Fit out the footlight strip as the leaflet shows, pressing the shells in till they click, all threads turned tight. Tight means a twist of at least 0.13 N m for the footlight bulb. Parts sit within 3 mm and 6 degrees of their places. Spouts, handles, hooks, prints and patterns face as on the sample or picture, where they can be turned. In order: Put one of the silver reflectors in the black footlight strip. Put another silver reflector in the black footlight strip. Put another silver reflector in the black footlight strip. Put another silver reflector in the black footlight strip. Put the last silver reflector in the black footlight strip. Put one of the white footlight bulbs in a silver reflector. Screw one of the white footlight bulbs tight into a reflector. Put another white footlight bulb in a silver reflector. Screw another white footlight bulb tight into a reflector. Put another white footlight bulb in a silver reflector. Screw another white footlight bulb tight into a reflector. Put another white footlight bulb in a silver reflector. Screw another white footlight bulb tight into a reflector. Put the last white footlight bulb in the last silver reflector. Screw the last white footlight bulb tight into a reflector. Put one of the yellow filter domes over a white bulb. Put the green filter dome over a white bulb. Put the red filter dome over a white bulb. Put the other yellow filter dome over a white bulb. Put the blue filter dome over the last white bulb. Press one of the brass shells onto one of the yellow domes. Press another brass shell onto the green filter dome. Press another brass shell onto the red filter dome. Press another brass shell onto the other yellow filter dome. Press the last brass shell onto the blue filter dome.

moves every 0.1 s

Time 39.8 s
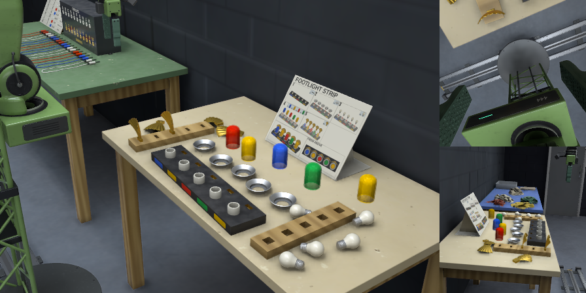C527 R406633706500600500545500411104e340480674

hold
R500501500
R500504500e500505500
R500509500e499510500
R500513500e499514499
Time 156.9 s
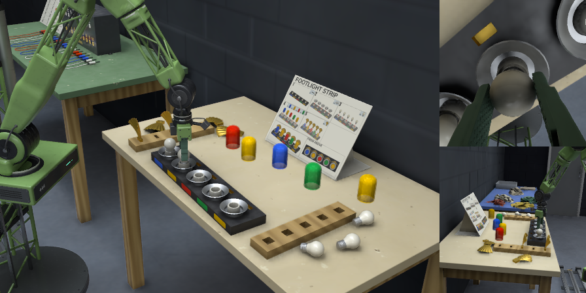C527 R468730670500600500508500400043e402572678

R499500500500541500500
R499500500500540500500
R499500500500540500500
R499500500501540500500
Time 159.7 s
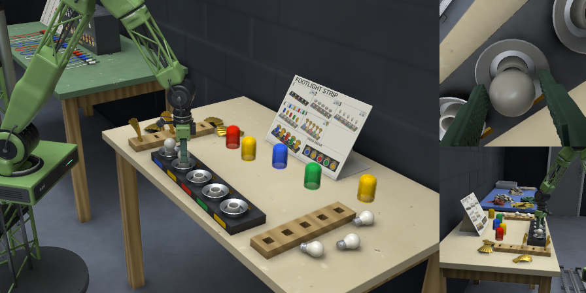C527 R468731670500600500491500600055e402573678

R500500500500483500500
R500500500500468500500
R500500500500462500500
R500500500500461500500
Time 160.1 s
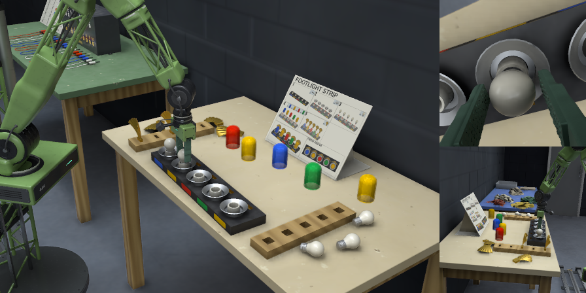C527 R468731670500600500447500585055e402573678

R500500500500461500500
R500500500500461500500
R500500500500461500500
R500500500500462500500
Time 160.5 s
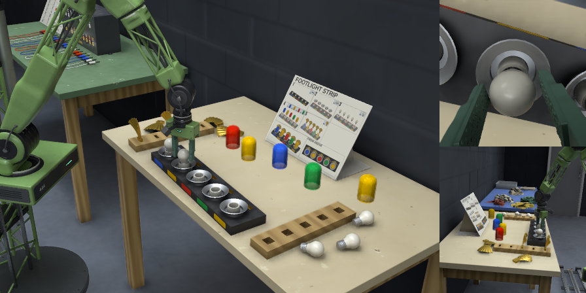C527 R468731670500600500409500541055e402573678

R500500500500462500500
R500500500500461500500
R500500500500461500500
R500500500500461500500
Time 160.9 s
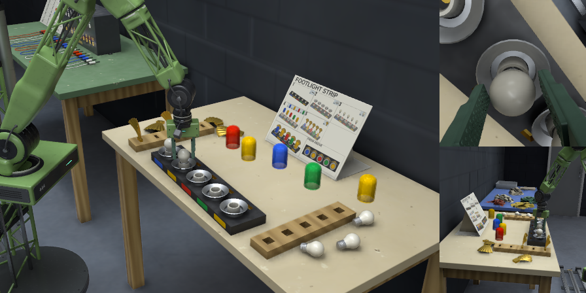C527 R468731670500600500400500490055e402573678

R500500500500461500500
R500500500500461500500
R500500500500461500500
R500500500500462500500
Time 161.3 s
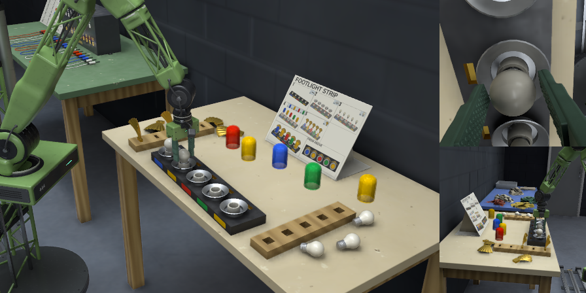C527 R468731670500600500428500430055e402573678

R500500500500462500500
R500500500500461500500
R500500500500461500500
R500500500500461500500
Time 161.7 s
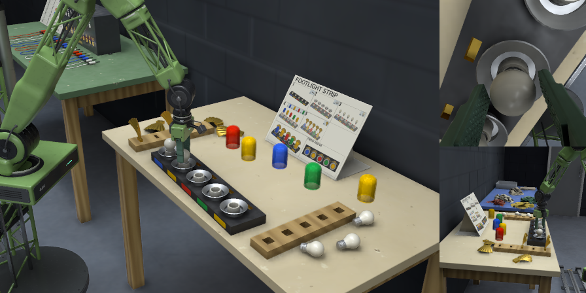C527 R468731670500600500479500402055e402573678

R500500500500461500500
R500500500500461500500
R500500500500461500500
R500500500500461500500
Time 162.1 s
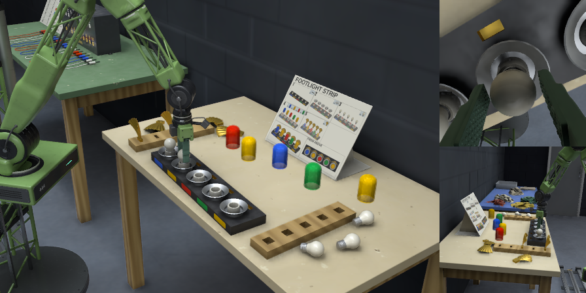C527 R468731670500600500531500405055e402573678

R500500500500462500500
R500500500500462500500
R500500500500461500500
R500500500500461500500
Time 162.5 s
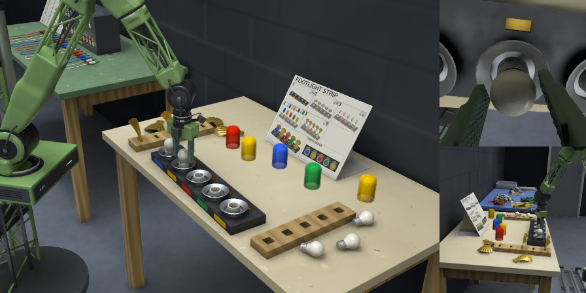C527 R468731670500600500583500444055e402573678

R500500500500461500500
R500500500500461500500
R500500500500461500500
R500500500500461499500
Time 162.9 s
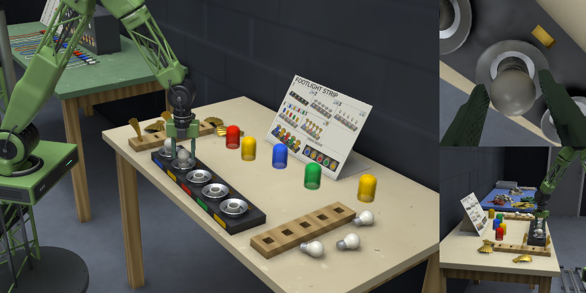C527 R468731670500600500600500501055e402573678

R500500500500461499500
R500500500500464500500
R500500500500478500500
hold
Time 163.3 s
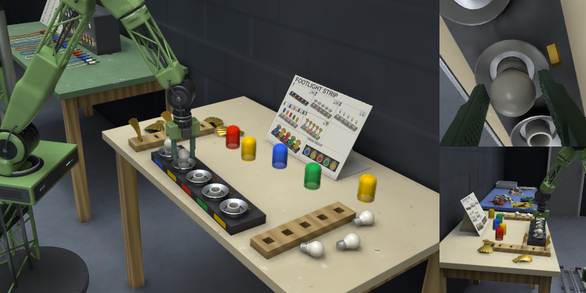C527 R468731670500600500591500541055e402573678

hold
hold
R500500500500500500484
hold
hold
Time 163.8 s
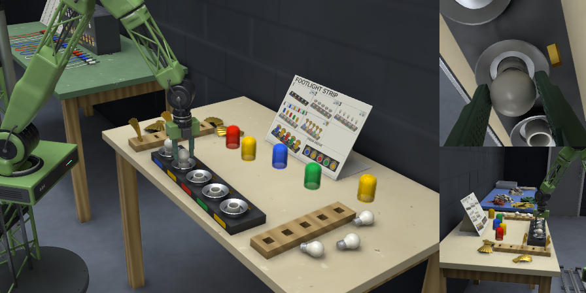C527 R468731670500600500591499541044e402573678

hold
hold
hold
R500500500500503500500
